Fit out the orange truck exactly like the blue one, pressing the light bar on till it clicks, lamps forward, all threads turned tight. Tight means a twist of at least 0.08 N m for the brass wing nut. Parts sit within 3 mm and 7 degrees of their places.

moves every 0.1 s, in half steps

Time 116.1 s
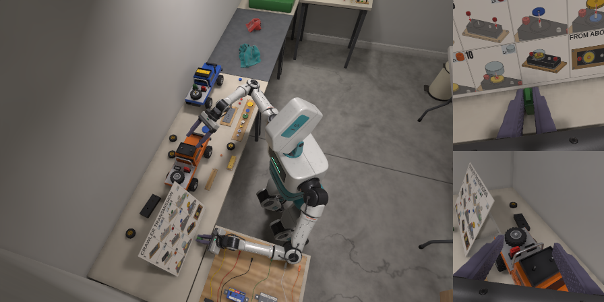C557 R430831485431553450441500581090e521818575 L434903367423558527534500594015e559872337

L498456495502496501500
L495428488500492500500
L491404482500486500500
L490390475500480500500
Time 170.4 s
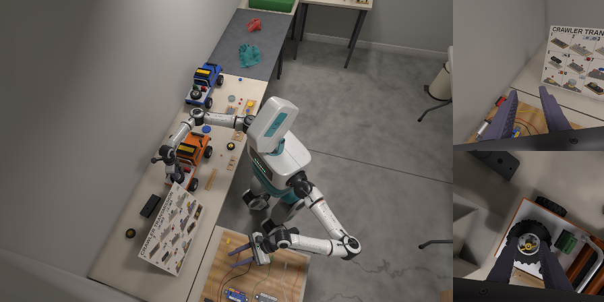C557 R402872452500600500500500600038e439815517 L484831320417553481478500598040e610819329

R500502500500382500500
R500500500500382500500
R500498500500382500462
R500500500500382500500
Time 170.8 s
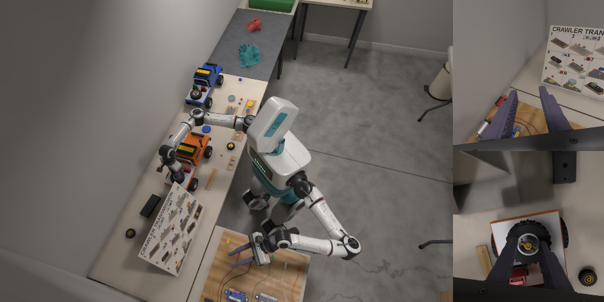C557 R402872452500600500415500553038e439815517 L484831321417553481478500598040e611819329

R500500500500396500500
R500500500500462500500
R500500500500530500503
R499500502500560500500
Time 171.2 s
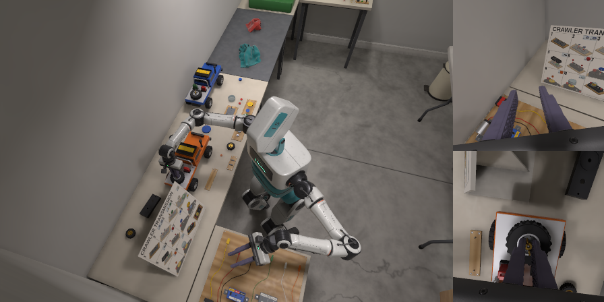C557 R402872452500600499409500540011e439816517 L484831320417553481478500598040e611819329

R500500500500554500500
R500500500500490500500e499494497
R500500500500420500500e499494497
R500500500500388500500
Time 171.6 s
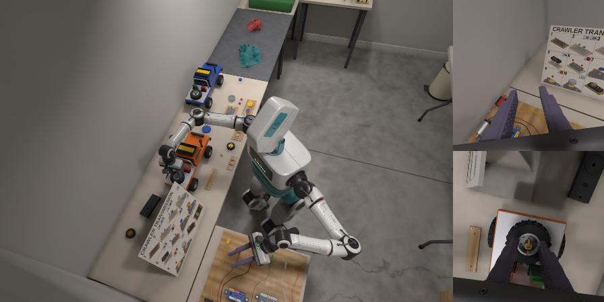C557 R402872452500600499402500517038e439815517 L484831320417553481478500598040e610819329

R500500500500382500500
R500500500500382500500
R500500500500382500500
R500500500500382500500
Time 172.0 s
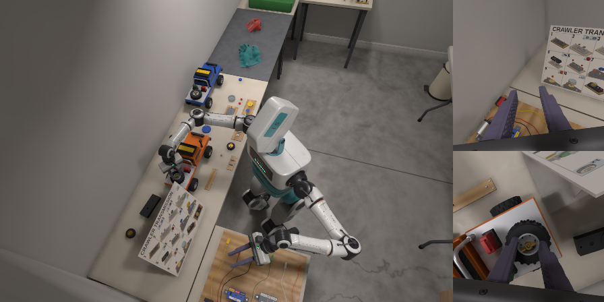C557 R402872452500600499418500442038e439816517 L484831321417553481478500598040e610819329

R500500500500382500500
R500500500500384500500
R500500500500384500500
R500500500500382500500e502492501
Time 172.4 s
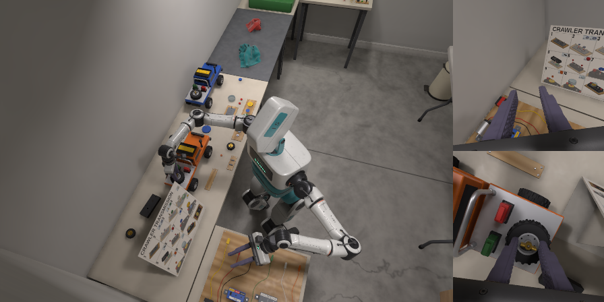C557 R402872452501600500505500400038e438817516 L484831320417553481478500598040e611819329

R500500500499382502462
R500500500500382500500
R500500500502392501500
R500500500502434501500
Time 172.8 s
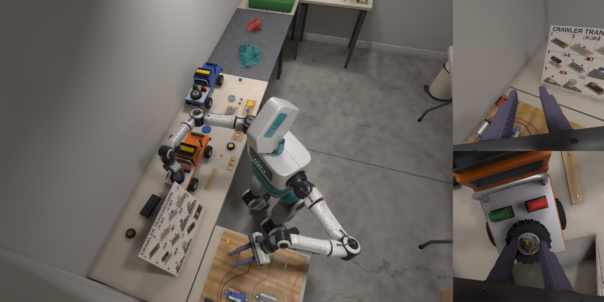C557 R402872452500600500576500435030e438816516 L484831320417553481478500598040e610820329

R500500500500476500500
hold
hold
hold
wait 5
